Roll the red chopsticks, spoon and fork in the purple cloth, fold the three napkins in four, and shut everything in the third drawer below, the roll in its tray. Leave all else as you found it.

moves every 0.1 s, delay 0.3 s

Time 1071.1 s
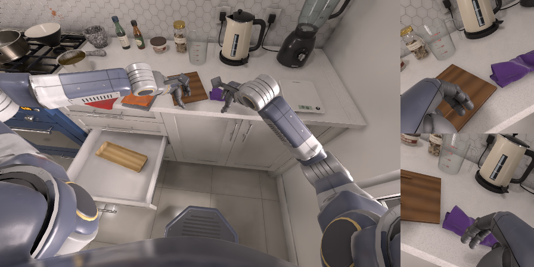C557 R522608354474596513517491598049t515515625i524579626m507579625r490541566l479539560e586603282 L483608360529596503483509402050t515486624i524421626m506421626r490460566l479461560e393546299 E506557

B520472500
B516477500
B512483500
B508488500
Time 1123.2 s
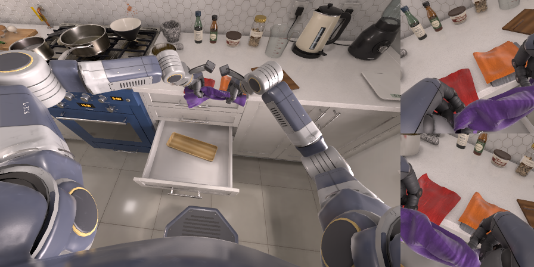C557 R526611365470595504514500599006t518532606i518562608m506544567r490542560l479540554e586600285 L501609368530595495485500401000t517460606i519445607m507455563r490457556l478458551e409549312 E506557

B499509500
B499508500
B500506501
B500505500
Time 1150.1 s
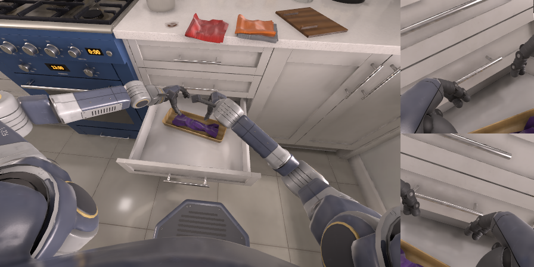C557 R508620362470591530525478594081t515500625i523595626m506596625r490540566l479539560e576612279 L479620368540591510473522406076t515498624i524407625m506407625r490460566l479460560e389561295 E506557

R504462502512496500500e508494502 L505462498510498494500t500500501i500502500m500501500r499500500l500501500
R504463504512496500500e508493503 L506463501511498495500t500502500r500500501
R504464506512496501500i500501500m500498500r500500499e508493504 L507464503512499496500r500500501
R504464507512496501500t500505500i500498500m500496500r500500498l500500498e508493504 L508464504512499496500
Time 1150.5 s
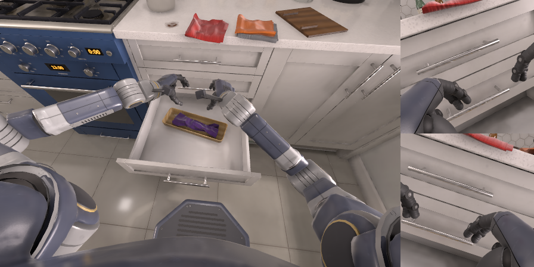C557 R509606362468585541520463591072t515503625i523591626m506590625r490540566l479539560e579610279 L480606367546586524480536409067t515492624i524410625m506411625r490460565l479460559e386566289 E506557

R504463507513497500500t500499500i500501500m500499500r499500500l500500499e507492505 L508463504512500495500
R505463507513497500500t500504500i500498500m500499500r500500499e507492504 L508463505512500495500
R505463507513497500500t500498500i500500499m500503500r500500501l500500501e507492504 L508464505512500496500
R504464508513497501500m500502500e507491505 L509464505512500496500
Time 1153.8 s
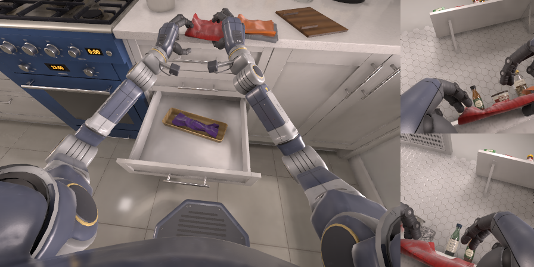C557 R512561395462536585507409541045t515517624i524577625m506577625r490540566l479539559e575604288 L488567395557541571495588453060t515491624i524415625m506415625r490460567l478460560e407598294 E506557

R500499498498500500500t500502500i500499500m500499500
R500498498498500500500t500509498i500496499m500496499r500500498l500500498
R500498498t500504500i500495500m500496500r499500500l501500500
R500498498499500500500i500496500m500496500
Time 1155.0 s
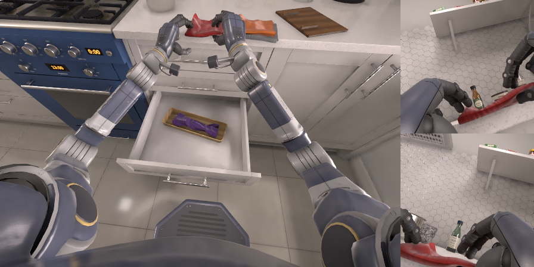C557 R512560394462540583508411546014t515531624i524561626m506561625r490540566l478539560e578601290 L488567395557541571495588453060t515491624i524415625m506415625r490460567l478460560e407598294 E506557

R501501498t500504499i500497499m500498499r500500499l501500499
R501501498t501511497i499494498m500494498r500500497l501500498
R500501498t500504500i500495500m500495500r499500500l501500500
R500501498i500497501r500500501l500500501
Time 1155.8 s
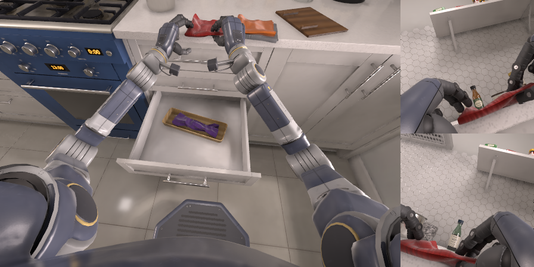C557 R512561393462540583508411546001t515537625i524553626m507553626r490540566l479539560e577602289 L488567395557541571495588453060t515491624i524415625m506415625r490460567l478460560e407598294 E506557

R500500499t502518495i498495498m499495496r500500497l500500498
Rt503525491i496492496m499491494l501500497
Rt503524491i496490495r500500497
Ri497489495r500500497l501501497
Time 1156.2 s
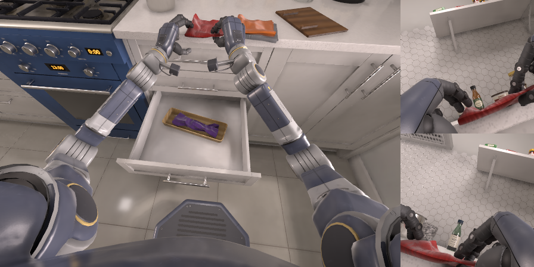C557 R512561393462540583508411546000t515535625i524549625m506551626r490540566l479539560e577602289 L488567395557541571495588453060t515491624i524415625m506415625r490460567l478460560e407598294 E506557

Rr500500497
Rr500500497l500500498
Rt502524491r500500497l500500498
R500499498l500500498
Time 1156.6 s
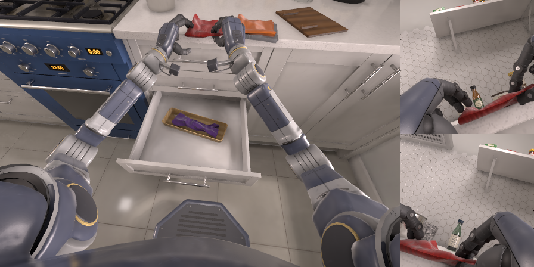C557 R512561393462540583508411546000t516536625i524551625m509552626r490540562l479540556e577603289 L488567395557541571495588453060t515491624i524415625m506415625r490460567l478460560e407598294 E506557

R500499496500499500500r500501497l500501498
R501500494500498500500l500501498
R501500493500497499500m496488494
R501500493500497499500r499501499l500501499
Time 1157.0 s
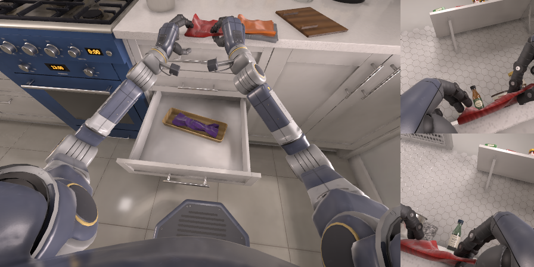C557 R512561393462540583508411546000t516537625i525550625m509552626r490540559l479540553e577603289 L488567395557541571495588453060t515491624i524415625m506415625r490460567l478460560e407598294 E506557

R500500493500497500500
R500500493499497500500r499502499
R500500493499497500500
R501500493500498500500
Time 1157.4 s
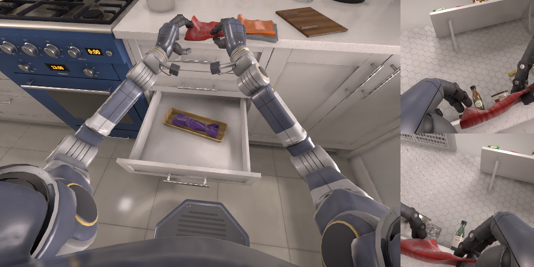C557 R512562390459540582505411546000t515537625i525550625m505552626r490541556l478541551e580602287 L488567395557541571495588453060t515491624i524415625m506415625r490460567l478460560e407598294 E506557

R500499493500497500500
R500499494
R500499496500498500500
R500500497e505496500
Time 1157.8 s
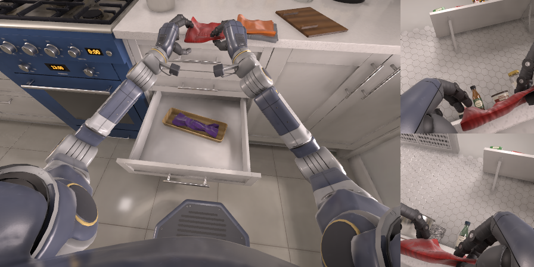C557 R511562387455541580503412547000t515537625i525550625m504552626r490543556l478542551e583602286 L488567395557541571495588453060t515491624i524415625m506415625r490460567l478460560e407598294 E506557

hold
hold
hold
L500499498t500498500i500501500m500501500r500500499
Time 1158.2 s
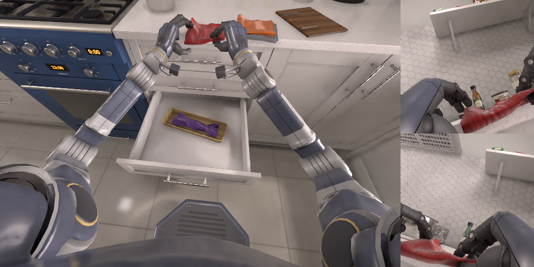C557 R511562386454541578502412547000t515537625i525550625m504552626r490543556l478542551e586601286 L488567395557541571495588453060t515491624i524415625m506415625r490460567l478460560e407598294 E506557

L501498496501499500500t500492500i500504500m500504500r500500498l501500499
L501496494t500495500i500505500m500505500r500500499l501501500
L501495493500499500500t500498500i500501500m500501500
L500495493500498500500t501492500i500505500m500504500r500500499l500500499
L501495493t500496500i500505500m500505500r500500501l500499500
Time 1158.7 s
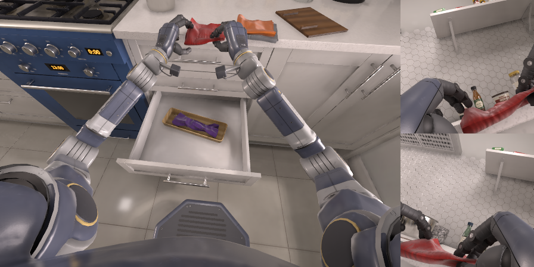C557 R511562386454541578502412547000t515537625i525550625m504552626r490543556l478542551e586600286 L488567394557540572496589454054t515486624i524418625m506418625r490460565l479460559e407598294 E506557

L501495494500499499500t500496500i500505500l500500501
L500496495t499497500i500505500m500505500l500500501
L500496496t500497500i500505500m500505500e497497501
L500496497t500497500i500505500m500505500
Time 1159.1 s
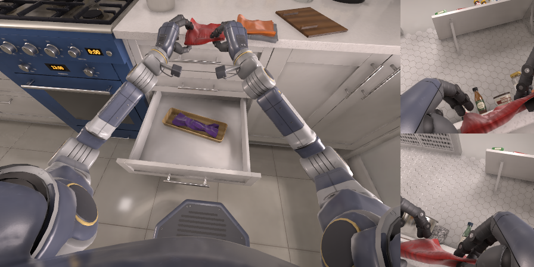C557 R511562386454541578502412547000t515537625i525550625m504552626r490543556l478542551e586600286 L488565392555540573497589454043t515481624i524423625m506423625r490460565l479461559e407599293 E506557

L500496497t500496500i500505500m500505500
L501496497t500496500i500505500m500505500
L501496497t500496500i500505500m500505500
L500497498t500496500i500505500m500505500
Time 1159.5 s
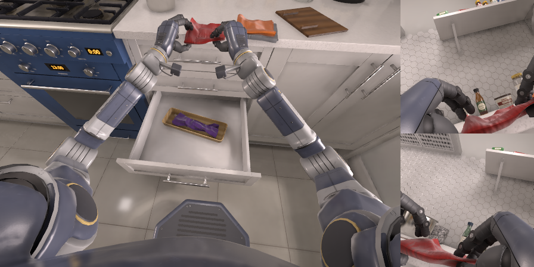C557 R511562386454541578502412547000t515537625i525550625m504552626r490543556l478542551e586600286 L488563390555540573497589454033t515477624i524430625m506429625r490460566l479461560e406598293 E506557

L500498498t500496500i500505500m500505500
Lt500496500i500505500m500505500
L501499497t500495500
L500500497i500504500m500504500
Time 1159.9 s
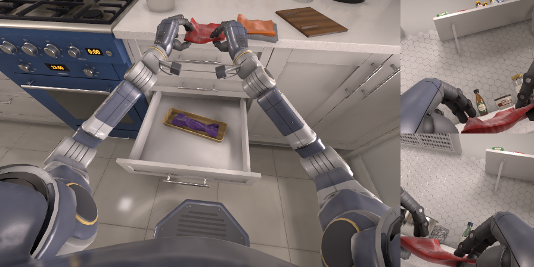C557 R511562386454541578502412547000t515537625i525550625m504552626r490543556l478542551e586600286 L488562390555540573497589454023t515473624i524435625m506435625r490460566l479461560e406598293 E506557

L500501498t500495500
L500502498t500494498i500503499m500503499r500500499l500500499
Lt501486495i499507497m500506497r500500497l500500497
L500501498t502480492i498511496m500510495l501500497
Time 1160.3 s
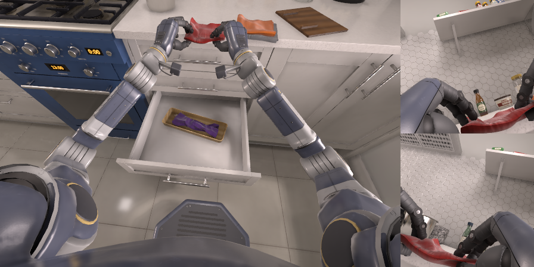C557 R511562386454541578502412547000t515537625i525550625m504552626r490543556l478542551e586600286 L488562389555540573497589454013t515468624i524440626m506440625r490460566l479461560e406598293 E506557

L500501498m500508497r500500497
L500501498t501486495r500500497l501499498
L500501498r500500497l501500498
L500501498t501485494m499507497r500500497l500500498
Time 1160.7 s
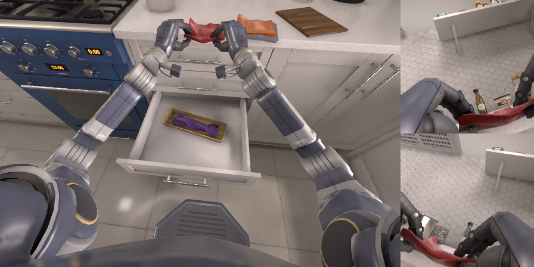C557 R511562386454541578502412547000t515537625i525550625m504552626r490543556l478542551e586600286 L488563389555540573497589454000t516459622i523445624m506445623r490460563l479461557e406599292 E506557

Li499508497r500500497l500500498
Ll500500498
Lr500499498l500499498
Lr500499498l500499498
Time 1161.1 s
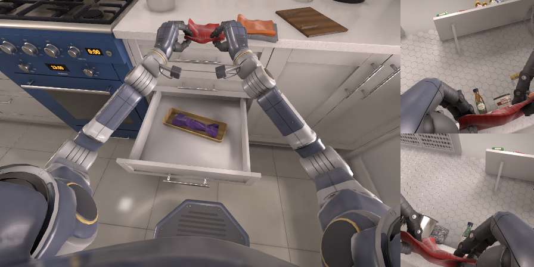C557 R511562386454541578502412547000t515537625i525550625m504552626r490543556l478542551e586600286 L488564388555540573497589454000t516459622i523445624m506445624r490460560l479460555e406600291 E506557

Li498508497m500507497
Lr499499499l500499499
Lt501485494l500499499
R500498499499500500500 L500497499499500500500i498509497r500499499
R500496498497501500500 L500495498497500501500t501484494r500498499
R501492497495501500500 L500492497494500501500m499507497
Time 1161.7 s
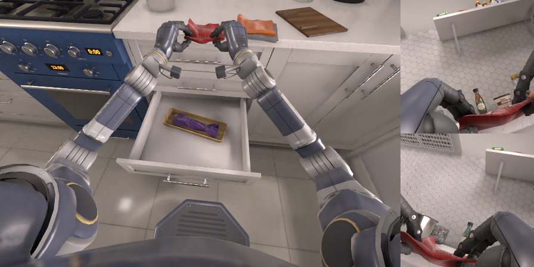C557 R511562386454541578502412547000t515537625i525550625m504552626r490543556l478542551e586600286 L488564388555540573497589454000t516459622i524445624m506446624r490459557l478459552e406600291 E506557

R500490496492501500500 L500489496492501501500m499508497
R500489495490501501500 L501487495490501501500t501483493m499508496
R500488494488502501500 L500486494488501501500i498510496
R500487494487502501500 L499485494487501501500e481445509
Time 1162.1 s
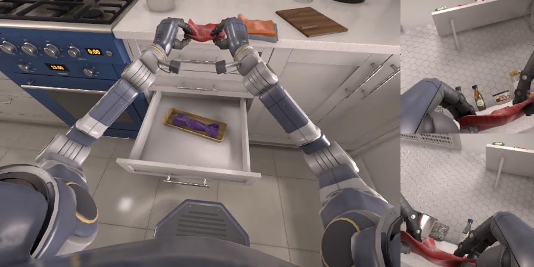C557 R512560385454545576503415552000t515537625i525550625m504552626r490543556l478542551e588597287 L488562388555545570497585448000t516459623i524446625m506446624r490457556l478458551e403595293 E506557

R500486494487502501500 L499485494487501501500
R500486494488502501500 L500485494487501501500m500507497
R500487494488501500500e504469510 L500485494487501502500
R500487493487501501500 L500486493487501502500
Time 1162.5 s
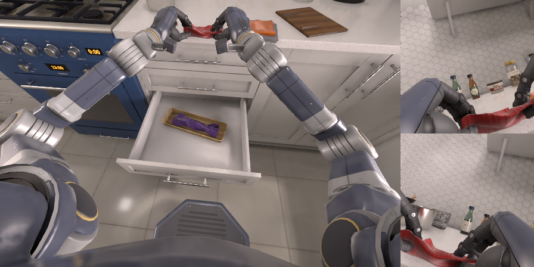C557 R511556383455558568506426567000t515537625i525550625m504552626r490543556l478542551e592585293 L488556385555558560494575434000t516459623i524446625m506447624r490457556l478458551e395575298 E506557

R500488492487501501500 L500487493487501501500
R500488491487501501500 L500488492487500501500
R500488491488501501500 L500488492487500501500e503477500
R500489492488501501500 L500488491487501501500e506489504
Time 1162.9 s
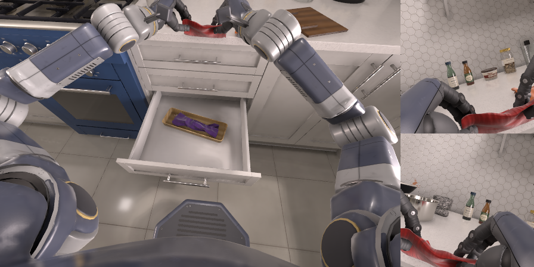C557 R511551380455569557508440580000t515537625i525550625m504552626r490543556l478542551e593572297 L488551383554569547492560421000t516459623i524446625m506447624r490457556l478458551e392553299 E506557

R500489491487500501500 L501489491488501501500e508498508
R500491489487500501500 L501492490488501502500e508502509
R500495487488501502500 L501496488488501502500
R500501485489501502500 L501501485489501501500
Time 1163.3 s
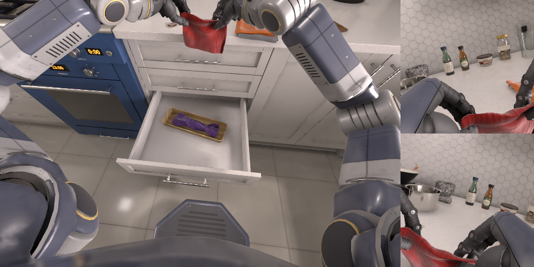C557 R511547376455578543510456589000t515537625i525550625m504552626r490543556l478542551e591563300 L487546379554578532491544410000t516459623i524446625m506447624r490457556l478458551e393542299 E506557

R500506482490501501500 L501505482490501501500e502504503
R500511479491502501500 L500510480490502501500e502511504
R501514478491502501500e504501497 L501514479490502501500e500511502
R501516478492501501500e504503497 L500516480492501501500
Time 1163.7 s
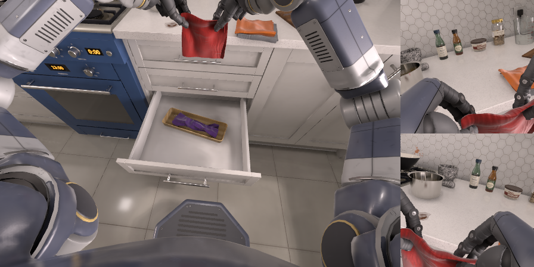C557 R511546370453583529512473596000t515537625i525550625m504552626r490543556l478542551e590557302 L488546373552583518489528405000t516459623i524446625m506447624r490457556l478458551e395542301 E506557

R501517479493501501500e506507496 L501517481493501501500
R501519481494501501500 L501519482495501501500
R501519484496501500500 L502519484496502501500
R501512490 L501512490
